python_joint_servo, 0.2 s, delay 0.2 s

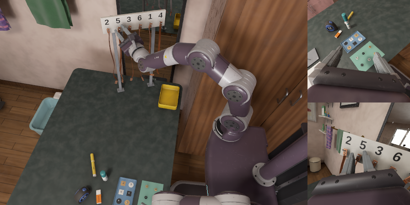R joints 26 16 37 80 -149 55 -48, 573 -539 502, 63 -77 9, -72 -54 44, 26. L joints 1 38 50 124 -27 -77 138, 351 95 132, 64 -43 -64, -73 -61 -32, 94. Torso joints 784. Camera 377 301 1181, 1 -56 -83, -100 -9 4
right.servo_j([0.447, 0.282, 0.654, 1.404, -2.597, 0.951, -0.837])
right.gripper.move(0.026)
left.servo_j([0.022, 0.658, 0.869, 2.156, -0.478, -1.348, 2.407])
left.gripper.move(0.094)
torso.move(0.784)

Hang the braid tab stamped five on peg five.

right.servo_j([0.391, 0.166, 0.739, 1.448, -2.539, 0.984, -0.870])
left.servo_j([0.023, 0.658, 0.870, 2.156, -0.479, -1.348, 2.406])
